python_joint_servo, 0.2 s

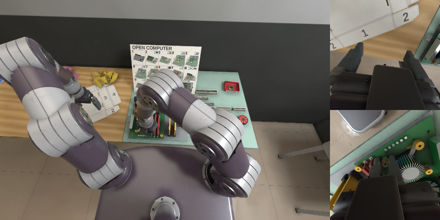R joints -53 40 30 94 0 17 -106, 286 109 44, 0 0 -100, 37 93 -1, 21. L joints 37 23 31 93 0 32 -38, 369 426 152, 1 0 -100, 0 -100 0, 94. Torso joints 807. Base. Camera 7 6 809, 48 2 -88, 5 -100 0
right.servo_j([-0.921, 0.697, 0.524, 1.634, 0.002, 0.291, -1.842])
right.gripper.move(0.021)
left.servo_j([0.653, 0.396, 0.548, 1.628, 0.002, 0.562, -0.655])
left.gripper.move(0.094)
torso.move(0.807)
base.move(0.000, 0.000, 0.000)

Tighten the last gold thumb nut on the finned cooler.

right.servo_j([-0.923, 0.695, 0.527, 1.632, -0.008, 0.293, -2.327])
